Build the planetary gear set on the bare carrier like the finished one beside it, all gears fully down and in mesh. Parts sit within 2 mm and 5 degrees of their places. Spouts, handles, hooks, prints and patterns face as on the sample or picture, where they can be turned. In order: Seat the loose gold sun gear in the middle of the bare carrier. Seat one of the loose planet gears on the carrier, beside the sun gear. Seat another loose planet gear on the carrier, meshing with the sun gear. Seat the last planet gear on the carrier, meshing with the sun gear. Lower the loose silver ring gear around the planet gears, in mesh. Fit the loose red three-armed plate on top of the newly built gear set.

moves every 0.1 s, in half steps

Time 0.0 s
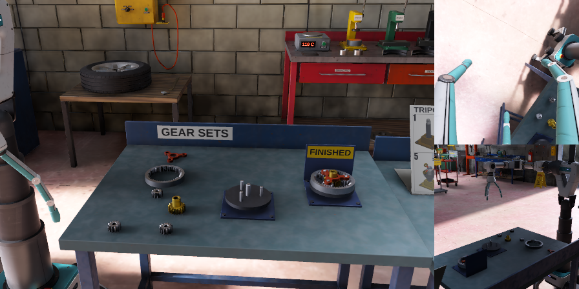C524 R402608404500600500516500599175t500404700i583548700m417548700e313538415

R497496503
B500501504
B500502513
B500504525
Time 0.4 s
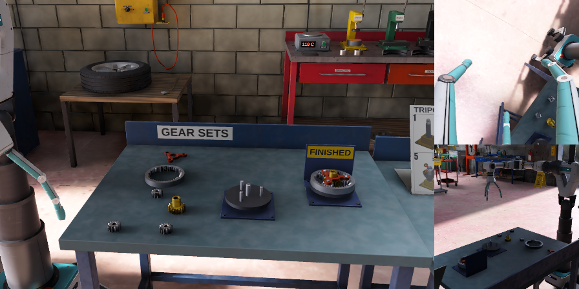C524 R405608407500600500514500599175t500404700i583548700m417548700e315538415

B500506538
B501509550
B501510561
B500511569
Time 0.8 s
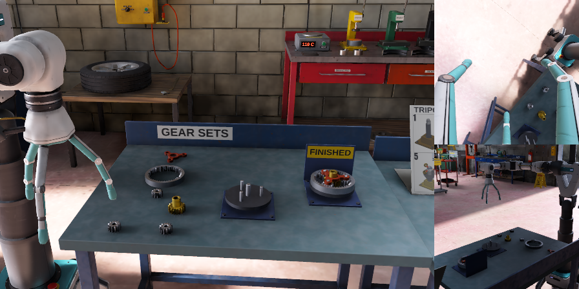C524 R429608425500600500499500600175t500404700i583548700m417548700e336537419

B500512575
B500513578
R499498503 B500513579
B500513578
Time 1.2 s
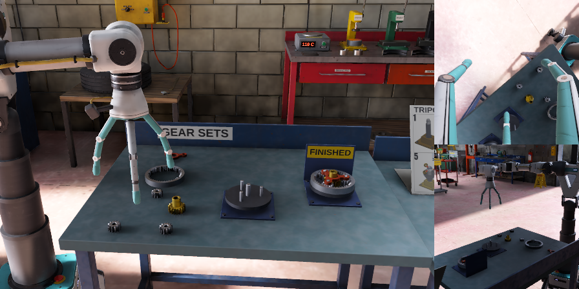C524 R457608457499600500476500597175t500404700i583548700m417548700e368537430

B501512575
B501511570
B500510562
B500509552
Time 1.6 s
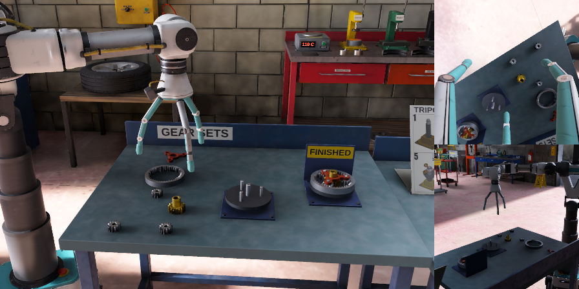C524 R476608490499600500458500591175t500404700i583548700m417548700e394537446

B500507540
B500505528
B500502515
hold
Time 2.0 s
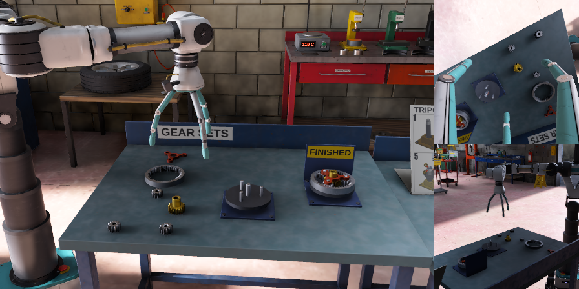C524 R481608502500600500451500587175t500404700i583548700m417548700e405538455

hold
R497498499
hold
hold
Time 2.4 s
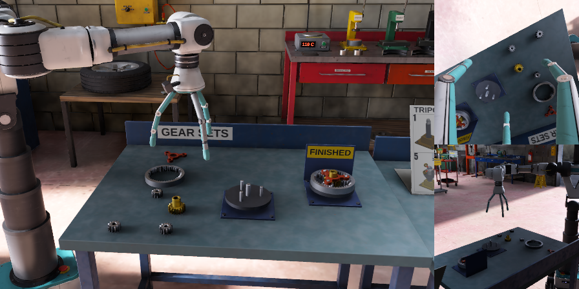C524 R481608502500600500452500588175t500404700i583548700m417548700e405538455

hold
R493502505t500506500i495497500m505497500
R491508505t500512500i490494500m510494500
R490518508t500512500i490494500m510494500
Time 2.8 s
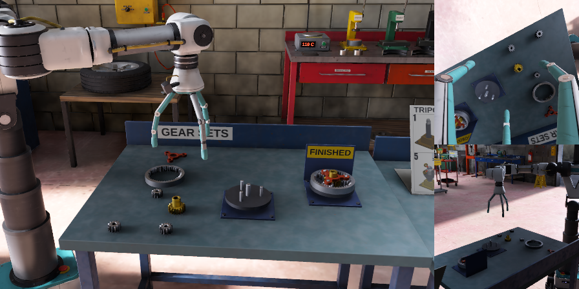C524 R481609502500600500452500588161t500413700i575543700m425543700e405538455

R486524509t500511500i491495500m509495500
R483532513t500511500i490495500m510495500
R482538513t500511500i491495500m510495500
R482540513t500511500i491495500m509495500
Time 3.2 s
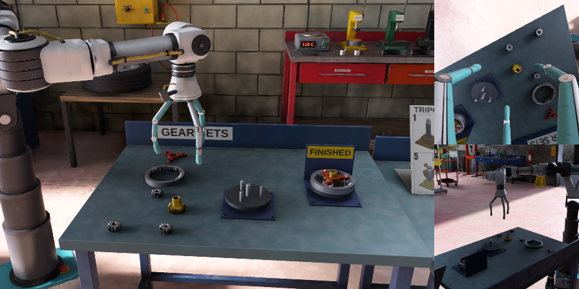C524 R479615504500600500452500588133t500428700i563537700m437537700e404544455

R482540515t500511500i491494500m509494500
R482540515t500511500i491494500m509494500
R482540515t500511500i490494500m510494500
R482540515t500511500i490495500m510494500e510398503
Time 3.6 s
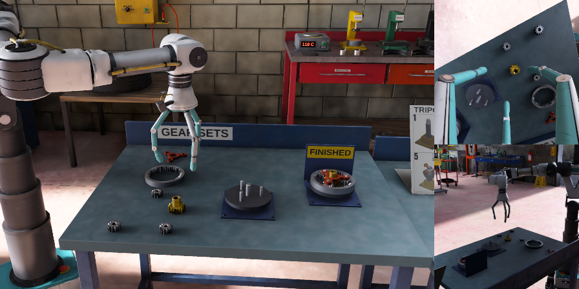C524 R476623506500600500452500588105t500442700i552529700m449529700e403548455

R482542515t500511500i490495500m510494500e511406502
R482538509t500512500i490494500m510494500e511426500
R481544511t500512500i490494500m510494500
R483542513t500512500i490494500m510494500
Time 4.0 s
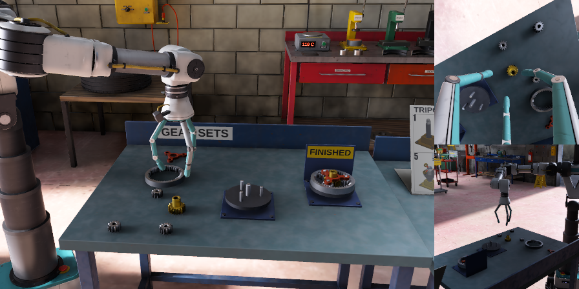C524 R473630509500600500452500588075t500458700i539522700m462522700e405538455

R484542515t500512500i490494500m511494500
R484542515t500512500i489494500m511494500
R484542515t500511500i489494500m511494500
R484542515t500506500i495497500m505497500e498526501
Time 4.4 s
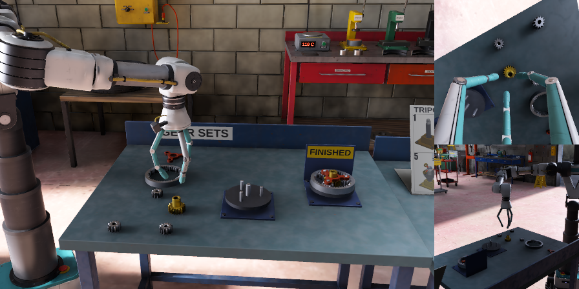C524 R471638511500600500452500588044t500473700i526515700m475514700e404544455

R483540513t500503500i495497500m505497500e499528503
R485538512t500504499i495497499m505497499e499526503
R487534511t500509498i490494497m510494497
R490528508t500499500i499499500m501500500
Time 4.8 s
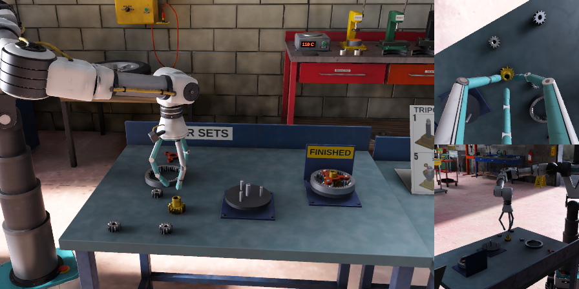C524 R469645513500600500452500588027t500480698i518510698m483510698e404548456

R494520507t500497501i502501501m497502501
R495514504t500495501
hold
R496504501
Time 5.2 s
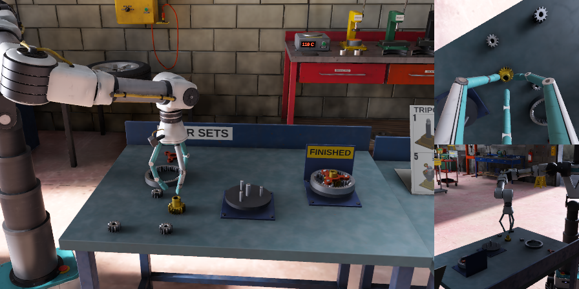C524 R469647513500600500452500588037t500475700i521512700m478513700e404551456

hold
hold
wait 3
R497494503
hold
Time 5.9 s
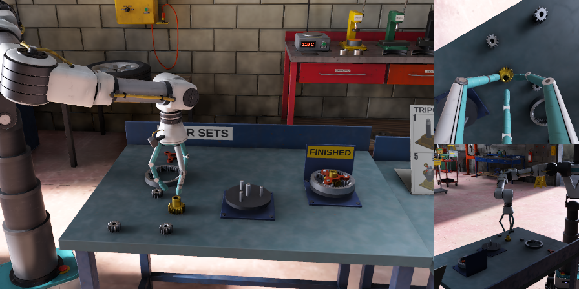C524 R469648513500600500452500588037t500475700i521512700m478513700e404551456

hold
R496496501
hold
hold
hold
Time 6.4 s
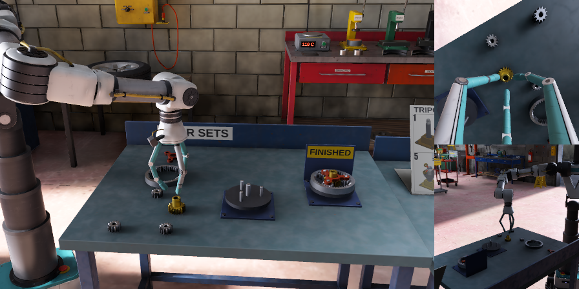C524 R468647513500600500452500588037t500475700i521512700m478513700e404551456

R498508501
R499520503
R499534503
R498542501
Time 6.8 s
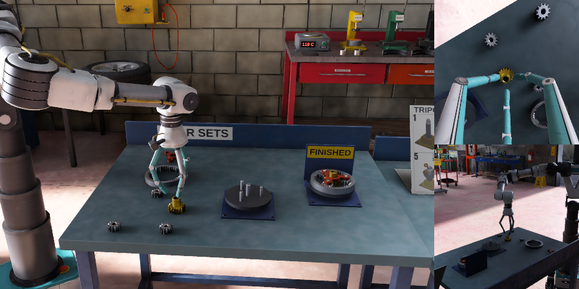C524 R469651513500600500452500588037t500475700i521512700m478513700e404554457

R498542501
R498534501
R498522501
R498512501
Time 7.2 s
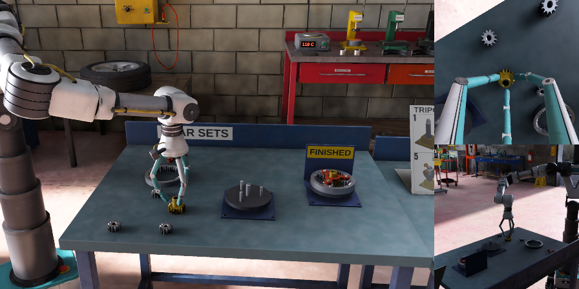C524 R469657513500600500452500588037t500475700i521512700m478513700e404559458

R497506499
hold
hold
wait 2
Rt500505500i495497500m504497500
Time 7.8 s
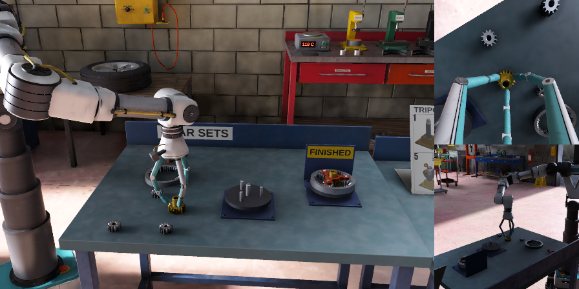C524 R469658513500600500452500588037t500475700i521512700m478513700e404559458

hold
Rt500505500m505497500
Rt500505500i495497500m505498500
Rt500505500m505498500
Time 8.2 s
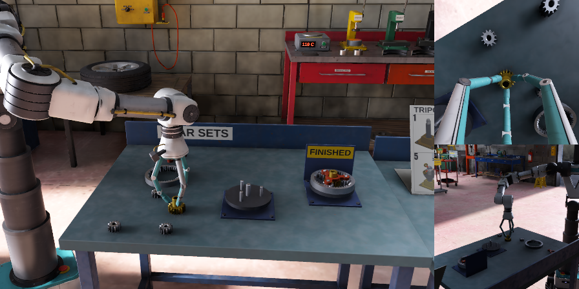C524 R469658513500600500452500588025t500481700i516509700m483510700e404559458

Rt500505500i495497500m501500500
Rt500502499i498499499m502498499
Rt500507497i490495496m510493496
Rt500512495i485491493m517489493
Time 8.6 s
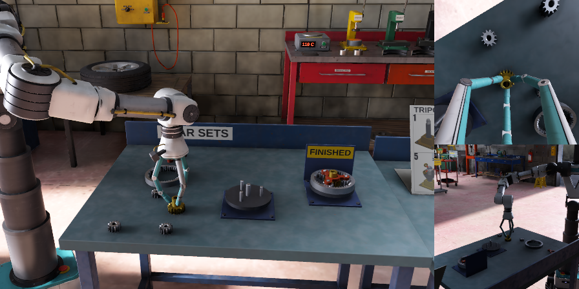C524 R469658513500600500452500588020t500484699i513508699m485509700e404559458

Rt500512496m516490494
R499488503
R501472502i486492495
R514450503
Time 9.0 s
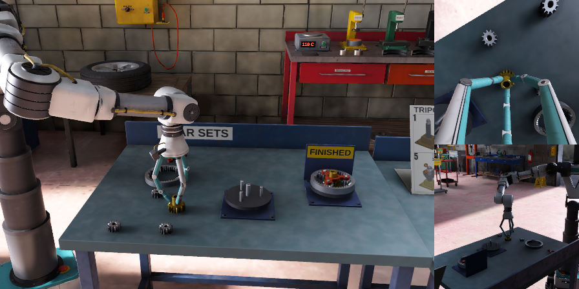C524 R469656513500600500452500588019t500484699i513508699m485509699e404559458

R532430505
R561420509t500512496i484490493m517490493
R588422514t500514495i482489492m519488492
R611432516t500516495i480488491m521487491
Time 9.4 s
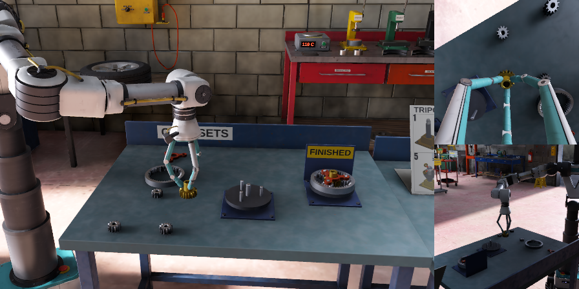C524 R480644514500600500452500588019t500484699i513507699m485509699e407561461

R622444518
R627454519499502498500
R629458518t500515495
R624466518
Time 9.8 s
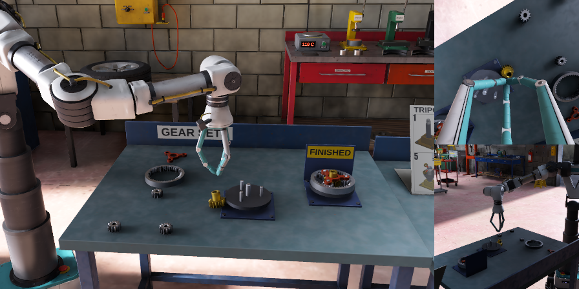C524 R502637517499600501453499588000t500493696i504501695m495502695e420570476

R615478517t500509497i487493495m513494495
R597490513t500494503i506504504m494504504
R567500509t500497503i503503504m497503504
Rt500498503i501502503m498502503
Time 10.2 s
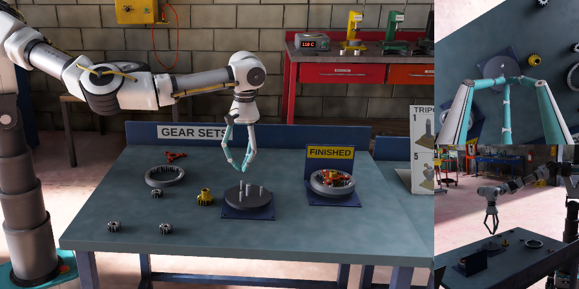C524 R518635519499600501452499588006t500490699i507504699m492505699e432568492

Rt500502501i498499501m502499501
Rt500504500i497498500m503498500
Rt500505500i496498500m504498500
R493498503500500500500t500496500i505503500m496503500
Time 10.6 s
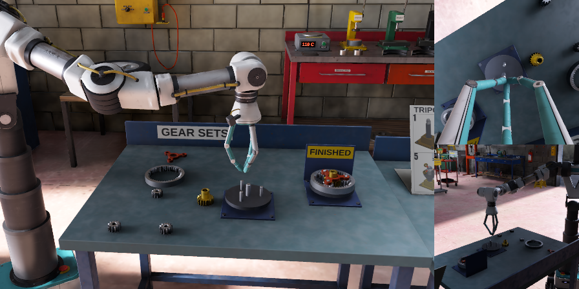C524 R519636519500600500452500588000t500493700i505503700m494504700e432568494

R481502505t500489500i510506500m491506500
R464508507t500484500i515508500m486508500
R444516510t500487500i512507500m488507500
R428522512m493504500
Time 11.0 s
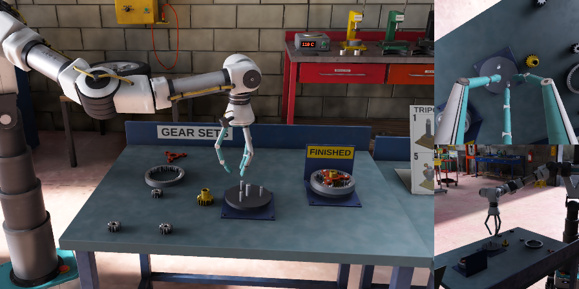C524 R513638520500600500452500588034t500476700i520511700m480512699e430570490

R413530518
R404534519500500500500m499500500
R407536520
R418536516
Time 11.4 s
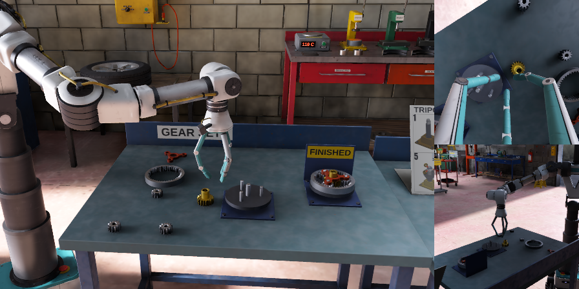C524 R498644523501600500452501588037t500475700i521512699m478512699e421573480

R437532513
R454526509
R471520507
R482514504
